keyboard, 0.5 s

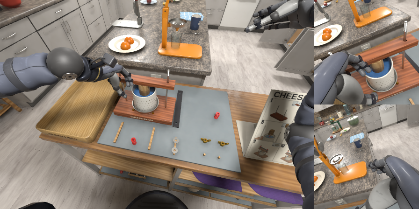R 292 157 450, -67 58 46, 57 0 82, 96, tips 15 -12 123, 21 106 124, 4 106 125, -13 107 122, -28 104 102. L -115 360 372, 34 94 -2, -18 4 -98, 44, tips 15 -17 124, 24 -76 125, 7 -76 125, -10 -40 66, -21 -39 59. Base. Head 2 51. Camera 596, 0 77 63, 100 0 0

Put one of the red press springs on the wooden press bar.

L> a20 f88 s57 k3 q5 l14 x1 thumb 0 4 1 index 0 -3 0 middle 0 -3 0 ring 1 0 1
